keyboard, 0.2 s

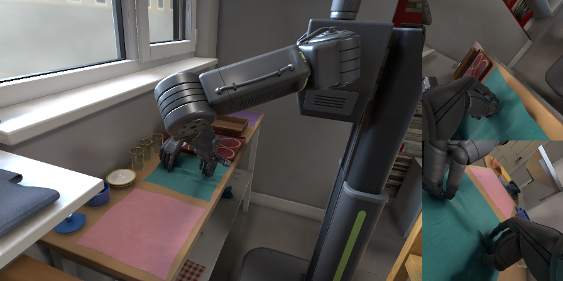R -121 502 820, -17 98 4, -33 -2 -94, 20, tips 13 20 104, 17 66 106, 3 39 104, -10 45 102, -23 45 92. L 19 500 773, -16 98 8, -35 3 -94, 0, tips 13 -37 105, 17 -53 108, 3 -39 106, -10 -38 102, -23 -40 92. Base. Camera 514, 2 43 90, 100 -5 0

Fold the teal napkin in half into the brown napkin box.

R> x20 thumb 3 21 -15 index 0 -14 -6 middle 1 -9 -4 ring 0 -4 0 little -1 -3 0 L> r1 s1 thumb 0 -5 -2 index 0 1 -2 middle 1 2 -1
